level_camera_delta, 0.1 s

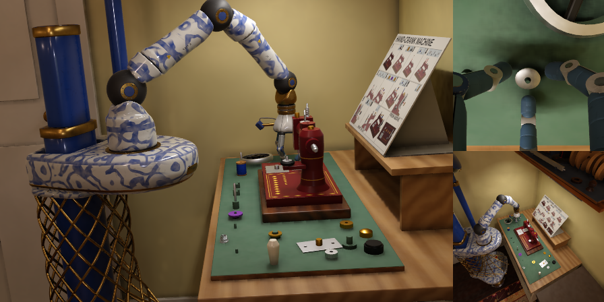R 174 448 1741, -1 100 0, 52 0 85, 40, tips 0 -28 147, 24 14 146, -24 14 147. Base. Camera 482, -2 23 97, 100 7 0

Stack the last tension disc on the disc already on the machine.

R500507499500500500499t500500499i500500500m499500499
